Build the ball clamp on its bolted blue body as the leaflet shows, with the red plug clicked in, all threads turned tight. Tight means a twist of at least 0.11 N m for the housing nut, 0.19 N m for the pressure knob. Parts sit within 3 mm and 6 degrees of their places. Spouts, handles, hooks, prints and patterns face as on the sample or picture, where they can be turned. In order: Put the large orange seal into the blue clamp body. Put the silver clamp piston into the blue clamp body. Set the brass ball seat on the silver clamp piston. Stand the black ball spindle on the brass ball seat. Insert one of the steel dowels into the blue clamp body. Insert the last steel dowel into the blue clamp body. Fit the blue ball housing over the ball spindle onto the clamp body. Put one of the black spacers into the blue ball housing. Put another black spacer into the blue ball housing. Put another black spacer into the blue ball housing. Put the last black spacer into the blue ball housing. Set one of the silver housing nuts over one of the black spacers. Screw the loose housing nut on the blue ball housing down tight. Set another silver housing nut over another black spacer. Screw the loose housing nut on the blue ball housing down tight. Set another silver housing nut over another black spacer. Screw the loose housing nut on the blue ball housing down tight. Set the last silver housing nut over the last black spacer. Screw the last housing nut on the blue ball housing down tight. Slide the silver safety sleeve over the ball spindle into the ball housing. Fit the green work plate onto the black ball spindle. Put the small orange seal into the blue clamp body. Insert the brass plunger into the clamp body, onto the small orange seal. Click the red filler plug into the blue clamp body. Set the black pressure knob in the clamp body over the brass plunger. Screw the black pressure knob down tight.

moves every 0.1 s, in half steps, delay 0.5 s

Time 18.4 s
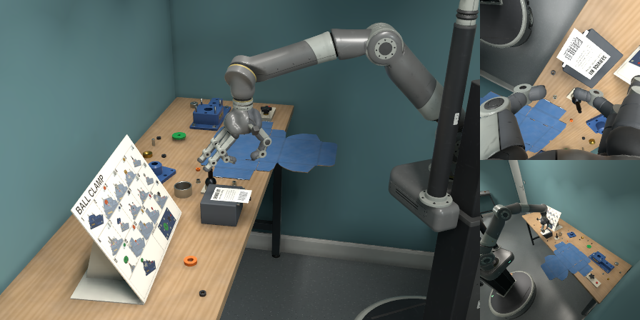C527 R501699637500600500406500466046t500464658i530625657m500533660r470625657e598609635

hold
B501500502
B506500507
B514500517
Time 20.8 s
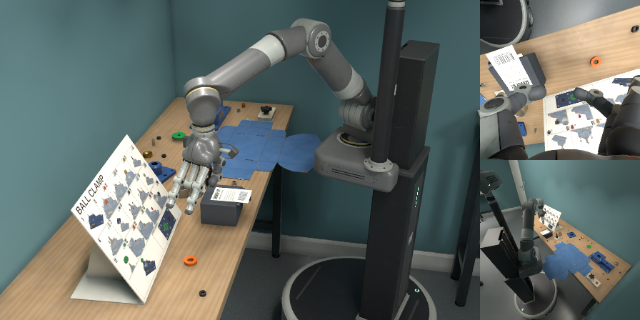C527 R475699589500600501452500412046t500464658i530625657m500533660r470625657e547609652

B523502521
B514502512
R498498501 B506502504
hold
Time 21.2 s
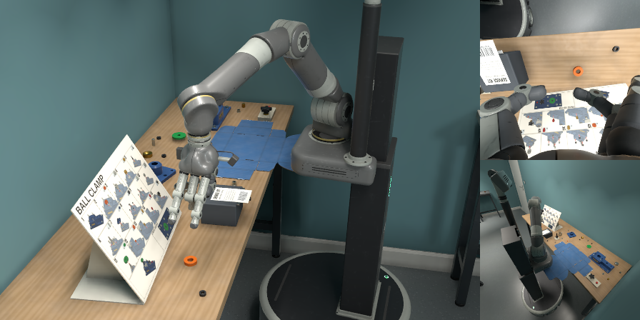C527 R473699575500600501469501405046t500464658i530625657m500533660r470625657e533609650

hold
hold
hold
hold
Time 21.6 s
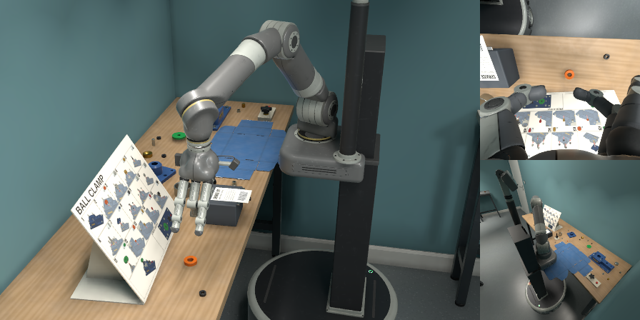C527 R473699569500600501477501403046t500464658i530625657m500534660r470625657e527609649

hold
hold
R501500502
hold
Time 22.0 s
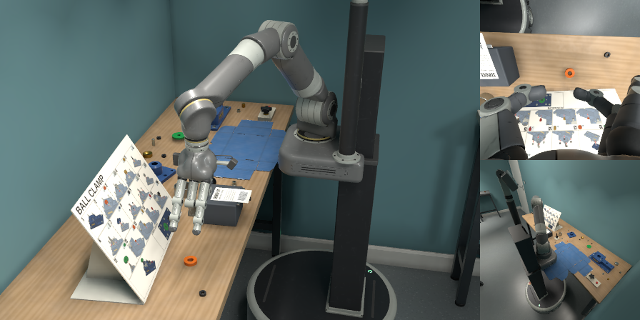C527 R472699569500600500477500403046t500464658i530625657m500533660r470625657e526609649

R500498500 B500500500
R493492494
R485488487
R473516475
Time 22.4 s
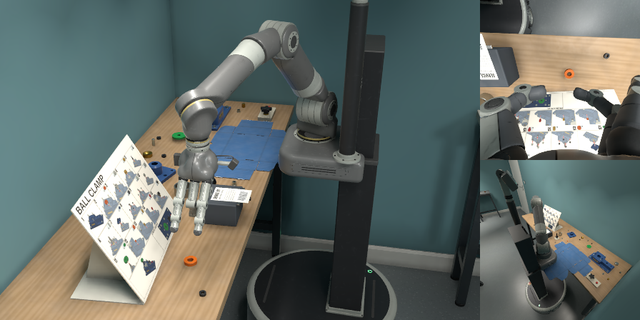C527 R473699569500600500477500403046t500464658i530625657m500534660r470625657e527609649

R464554466
R469574470
R482572484498498501500
R492566493
R496564495
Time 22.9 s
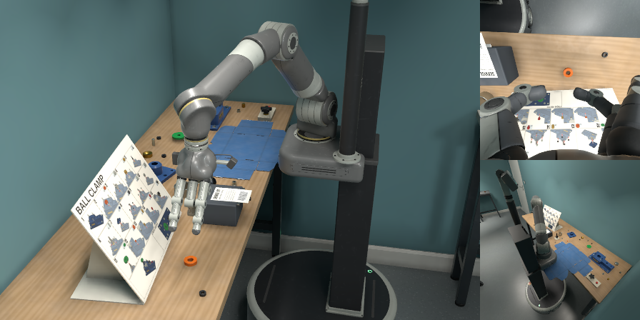C527 R471697568500600500477500403046t500464658i530625657m500533660r470625657e526610648

R498554496
R500536500
R501518502
hold
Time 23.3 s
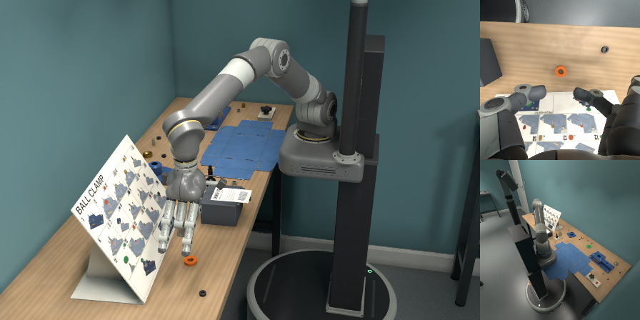C527 R465711562500600501478501403046t500464658i530625657m500534660r470625657e520620641

R500500500
hold
hold
hold
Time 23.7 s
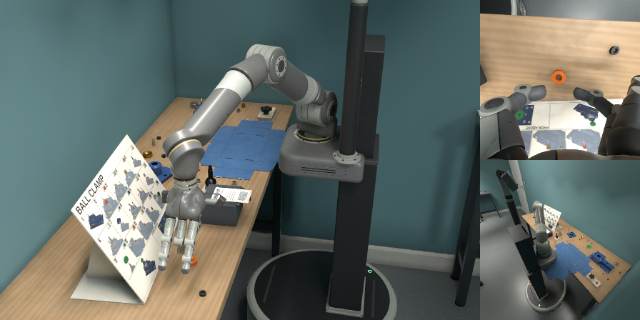C527 R465723561500600500478500402046t500464658i530625657m500534660r470625657e518623639

R501520502
R499538503
R498546501
R500542500
R501538502
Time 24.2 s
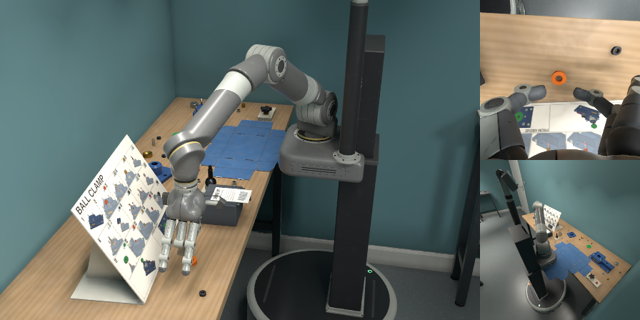C527 R465723561500600500478500402046t500464658i530625657m500534660r470625657e518623639

R500528500
R500514500
hold
hold
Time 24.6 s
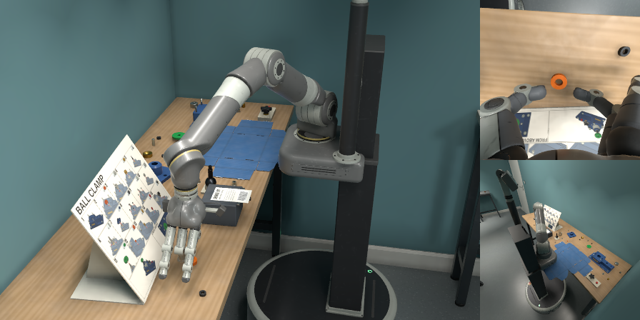C527 R464730561500600500478500402046t500464658i530625657m500534660r470625657e516626638

hold
hold
R500502500t500504500m500495500
hold
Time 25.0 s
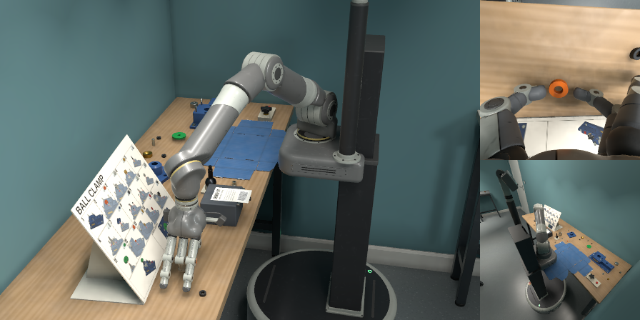C527 R465736561500600500478500402046t500464658i530625657m500534660r470625657e515628637

Rm500495500
Rt500506500m500495500
Rm500495500
Rm500495500
Rt500504499m500495500
Rt500499499m500499500
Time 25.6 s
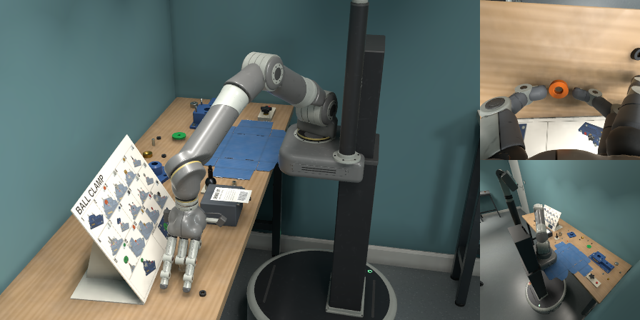C527 R465737561500600500478500402041t500466658i530625657m500530660r470625657e515628637

Rt500500499i500498502m500497499r500498502
Rt500501499i500494506m500495498r500494506
Ri500493506m500496498r500493506
Rt500504499i500492506m500495498r500492506
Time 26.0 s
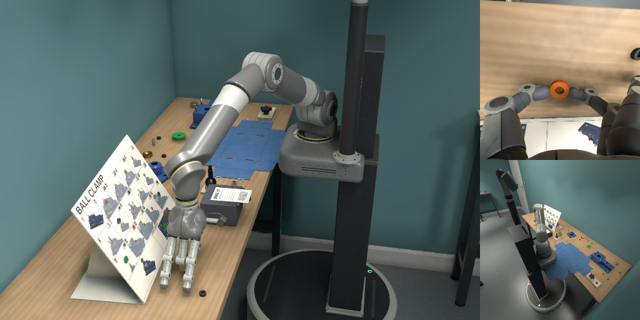C527 R465737561500600500478500402031t500471658i530625657m500525660r470625657e515628637

R501498502i500492506r500492506
R501480502i500492506r500492506
R501458506i500492505r500492505
R499438522i500492505r500492505
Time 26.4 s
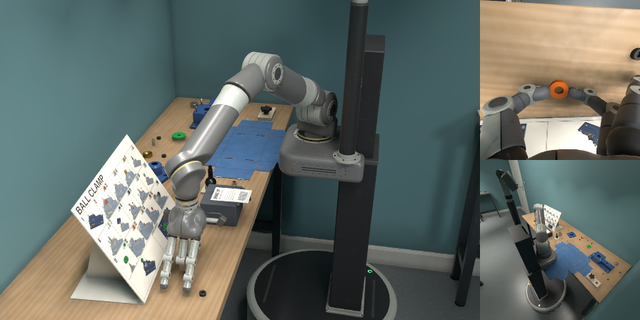C527 R465737561500600500478500402029t500471658i530623658m500523660r470623658e515628637

R500430542i500493504r500493504
R499438569i500492504r500492504
R500452590
R500464601501502497500
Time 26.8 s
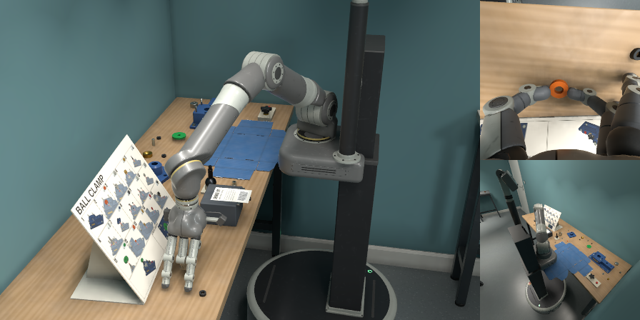C527 R465735561500600500478500402028t500472658i530614666m500523659r470614666e516627637

R501468603
R499470604e530448561
R500470606
R500472606
